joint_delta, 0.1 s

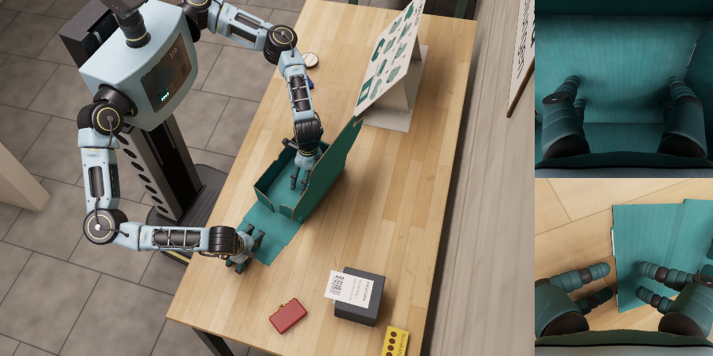R joints 34 53 -43 90 77 -77 -60, 484 -261 799, 4 34 -94, 12 93 34, 29, tips 19 -22 108, 19 23 109, -19 23 109, -19 -22 108. L joints 73 13 -88 66 75 -81 -43, 530 45 819, 0 0 -100, 13 99 0, 112, tips 19 66 131, 19 -66 131, -19 -66 131, -19 66 131. Torso joints 688. Base. Camera 931 -696 2119, -33 43 -84, 87 47 -10

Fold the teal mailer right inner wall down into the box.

R503490496492496500501502t500499501i500500500m500501500r500499502 L487492496478493516490500t500499500i500499499m500499499r500500499 B500500500
